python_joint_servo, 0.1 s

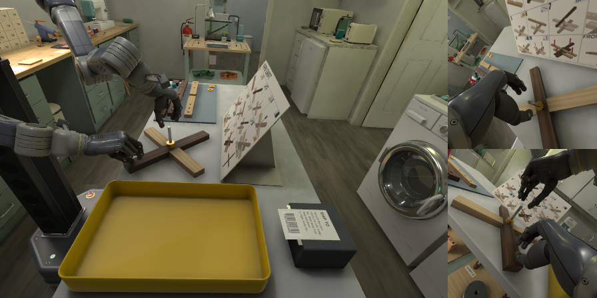R joints 7 -26 11 111 66 -45 -71, 379 -180 843, 46 21 -86, 78 36 50, 11, tips 15 34 124, 24 60 126, 6 60 125, -10 40 66, -21 39 60. L joints -48 53 -2 52 -36 -112 93, 474 -89 927, 0 0 -100, -55 -84 0, 42, tips 15 -18 125, 23 -75 125, 6 -75 125, -10 -40 66, -21 -39 59. Torso joints 602. Base. Camera 615 -716 1276, 6 81 -58, 100 -2 6
right.servo_j([0.124, -0.458, 0.197, 1.942, 1.147, -0.789, -1.247])
right.gripper.move(0.011)
right.move_thumb(0.015, 0.034, 0.124)
right.move_index(0.024, 0.060, 0.126)
right.move_middle(0.006, 0.060, 0.125)
right.move_ring(-0.010, 0.040, 0.066)
right.move_little(-0.021, 0.039, 0.060)
left.servo_j([-0.832, 0.931, -0.037, 0.903, -0.629, -1.963, 1.630])
left.gripper.move(0.042)
left.move_thumb(0.015, -0.018, 0.125)
left.move_index(0.023, -0.075, 0.125)
left.move_middle(0.006, -0.075, 0.125)
left.move_ring(-0.010, -0.040, 0.066)
left.move_little(-0.021, -0.039, 0.059)
torso.move(0.602)
base.move(0.000, 0.000, 0.000)

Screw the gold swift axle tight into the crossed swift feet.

right.servo_j([0.123, -0.457, 0.197, 1.930, 1.149, -0.786, -1.257])
right.gripper.move(0.022)
right.move_thumb(0.013, 0.023, 0.126)
right.move_index(0.023, 0.060, 0.125)
right.move_ring(-0.010, 0.040, 0.067)
left.servo_j([-0.835, 0.914, -0.032, 0.875, -0.623, -1.927, 1.656])
left.move_thumb(0.015, -0.019, 0.125)
left.move_index(0.023, -0.074, 0.125)
left.move_middle(0.006, -0.074, 0.125)
left.move_little(-0.021, -0.040, 0.059)
